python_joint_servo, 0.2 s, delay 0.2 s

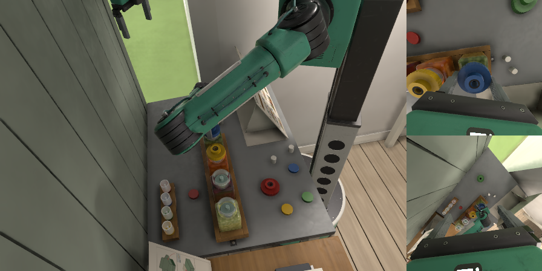R joints 120 -13 -110 57 129 -86 75, 593 187 613, 0 0 -100, -20 -98 0, 110. L joints 66 45 -112 118 53 -66 -89, 390 193 151, 0 0 -100, 12 -99 0, 73. Torso joints 890. Base. Camera 63 951 1062, 29 -59 -75, -95 -30 -13
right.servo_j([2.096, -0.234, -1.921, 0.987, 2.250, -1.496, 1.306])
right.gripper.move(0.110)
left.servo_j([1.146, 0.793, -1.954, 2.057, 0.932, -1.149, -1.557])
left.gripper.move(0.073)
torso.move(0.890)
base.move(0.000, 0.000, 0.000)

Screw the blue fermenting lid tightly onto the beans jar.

right.servo_j([2.097, -0.233, -1.921, 0.989, 2.250, -1.496, 1.306])
left.servo_j([1.260, 0.747, -2.101, 2.054, 0.945, -1.066, -2.261])
left.gripper.move(0.060)
base.move(0.000, 0.000, -0.001)
